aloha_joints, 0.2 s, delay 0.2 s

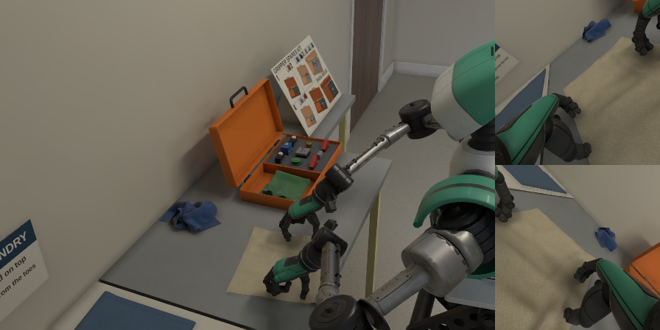R joints 70 46 -89 112 34 -60 63, 488 -82 823, 0 0 -100, 96 27 0, 57, tips 15 11 124, 24 83 125, 6 83 125, -10 40 66, -21 39 60. L joints 66 55 -90 125 24 -75 87, 437 140 822, 1 -1 -100, -99 -10 -1, 58, tips 15 -11 125, 23 -83 125, 6 -83 126, -10 -40 66, -21 -39 60. Torso joints 259. Base. Camera 19 1115 1838, 40 -76 -51, -90 -43 -6
[1.158, 0.962, -1.564, 2.188, 0.413, -1.312, 1.516, 0.60, 0.015, -0.011, 0.125, 0.023, -0.083, 0.125, 0.006, -0.083, 0.126, -0.010, -0.040, 0.066, -0.021, -0.039, 0.060, 1.229, 0.808, -1.548, 1.956, 0.589, -1.053, 1.106, 0.60, 0.015, 0.011, 0.124, 0.024, 0.083, 0.125, 0.006, 0.083, 0.125, -0.010, 0.040, 0.066, -0.021, 0.039, 0.060, 0.259, 0.000, 0.000, 0.000]

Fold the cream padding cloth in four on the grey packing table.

[1.148, 0.956, -1.569, 2.175, 0.400, -1.303, 1.519, 0.60, 0.015, -0.011, 0.125, 0.023, -0.084, 0.125, 0.006, -0.084, 0.125, -0.010, -0.040, 0.065, -0.021, -0.039, 0.060, 1.218, 0.803, -1.552, 1.943, 0.576, -1.041, 1.107, 0.60, 0.015, 0.011, 0.124, 0.024, 0.083, 0.125, 0.006, 0.083, 0.125, -0.010, 0.040, 0.067, -0.021, 0.039, 0.060, 0.259, 0.000, 0.000, 0.000]
